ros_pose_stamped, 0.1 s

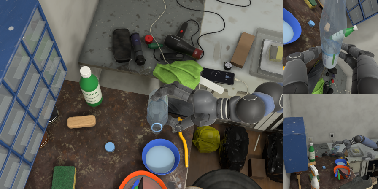R 531 -824 119, 63 -66 -40, -20 -64 75, 52, tips 0 -38 176, 15 37 177, -15 36 178. Camera 798 -530 992, -24 -37 -90, -84 55 0
pose: {position: {x: 0.5311, y: -0.8245, z: 0.1185}, orientation: {x: 0.835, y: 0.059, z: 0.348, w: 0.422}}
gripper: {position: 0.0516}
thumb: {thumb_x: 0.0000, thumb_y: -0.0376, thumb_z: 0.1762}
index: {index_x: 0.0152, index_y: 0.0371, index_z: 0.1774}
middle: {middle_x: -0.0152, middle_y: 0.0360, middle_z: 0.1776}

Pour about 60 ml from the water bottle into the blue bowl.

pose: {position: {x: 0.5293, y: -0.8297, z: 0.1126}, orientation: {x: 0.830, y: 0.128, z: 0.313, w: 0.444}}
gripper: {position: 0.0372}
thumb: {thumb_x: 0.0000, thumb_y: -0.0263, thumb_z: 0.1740}
index: {index_x: 0.0152, index_y: 0.0280, index_z: 0.1757}
middle: {middle_x: -0.0152, middle_y: 0.0277, middle_z: 0.1758}
